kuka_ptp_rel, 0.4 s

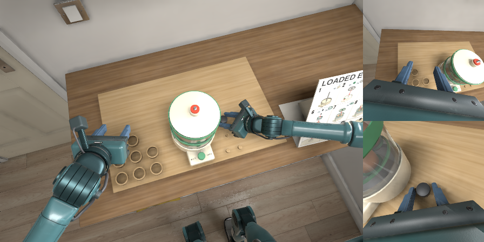R joints 77 45 -102 101 -132 31 39, 547 -105 889, 54 45 -71, 64 -77 0, 43. L joints 115 70 -98 118 -100 60 34, 517 263 1157, 69 -22 -69, -31 -95 0, 54. Torso joints 421. Base. Camera 293 134 1682, 35 -8 -93, -28 -96 -2

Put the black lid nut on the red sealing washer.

R: GRIP(0.0)
